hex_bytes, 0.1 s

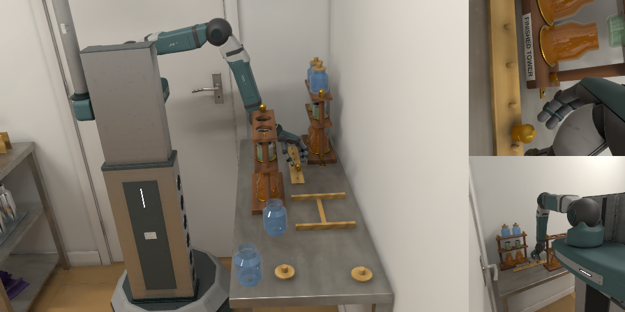R 185 796 1565, 25 85 -46, 88 0 48, 37, tips 15 21 124, 24 73 125, 7 73 125. Base. Camera 847, -4 43 90, 100 9 0

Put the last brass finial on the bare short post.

82780283D7F97FB8089CD800800800800800800800800800800800800
